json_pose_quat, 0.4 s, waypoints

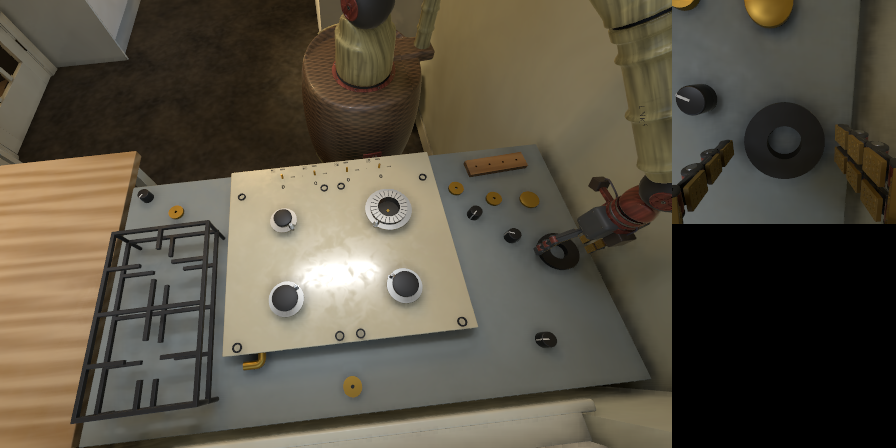R 620 378 32, 0 -1 -100, 5 100 -1, 113. Base. Camera 781 -193 747, -42 5 -91, 18 98 -4
{"arm": {"position": [0.620, 0.378, 0.032], "rotation": [0.001, -0.026, -1.000, 0.003], "gripper": 0.113}, "base": [0.000, 0.000, 0.000]}

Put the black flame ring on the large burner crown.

{"arm": {"position": [0.621, 0.378, 0.019], "rotation": [0.000, -0.026, -1.000, 0.002]}}
